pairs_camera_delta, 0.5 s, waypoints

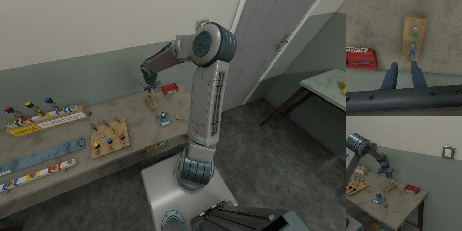R -145 -171 788, -11 31 94, -85 47 -25, 26. Camera 663, 0 -60 -80

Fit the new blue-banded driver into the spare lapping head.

position x=-14 y=+14 z=-3 rotation rx=-2.0 ry=-0.1 rz=+6.2
